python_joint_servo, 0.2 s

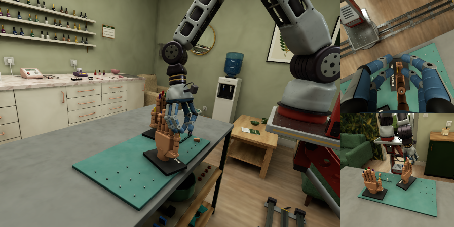R joints -36 41 112 27 41 -54, 526 337 184, -31 14 -94, 38 92 1, 19, tips 18 -18 147, 18 17 147, -18 16 147, -18 -16 146. Torso joints 557. Camera 269 859 412, 49 -82 -30, -84 -53 9
arm.servo_j([-0.625, 0.707, 1.950, 0.467, 0.723, -0.945])
arm.gripper.move(0.019)
arm.move_thumb(0.018, -0.018, 0.147)
arm.move_index(0.018, 0.017, 0.147)
arm.move_middle(-0.018, 0.016, 0.147)
arm.move_ring(-0.018, -0.016, 0.146)
torso.move(0.557)

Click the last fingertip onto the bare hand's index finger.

arm.servo_j([-0.625, 0.697, 1.951, 0.462, 0.731, -0.939])
arm.gripper.move(0.018)
arm.move_thumb(0.018, -0.017, 0.147)
arm.move_index(0.018, 0.016, 0.147)
arm.move_middle(-0.018, 0.016, 0.146)
arm.move_ring(-0.018, -0.017, 0.146)
